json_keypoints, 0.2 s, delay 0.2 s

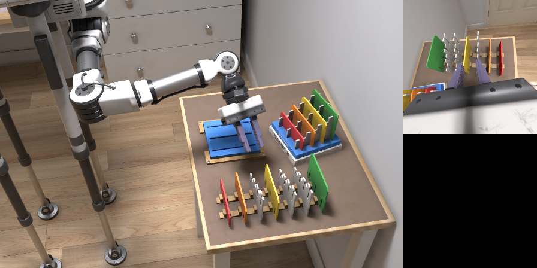R 594 -531 958, 13 -72 -68, -99 -14 -4, 28. Base. Camera 273 -1325 1881, 16 68 -72, 97 -26 -3
{"arm": {"points": [578.4, -445.1, 1039.7, 617.6, -528.1, 958.7, 570.2, -534.9, 957.0]}, "base": [0.0, 0.0, 0.000]}

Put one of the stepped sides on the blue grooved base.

{"arm": {"points": [597.3, -480.1, 1029.9, 614.9, -571.4, 950.4, 567.1, -567.3, 949.6]}}
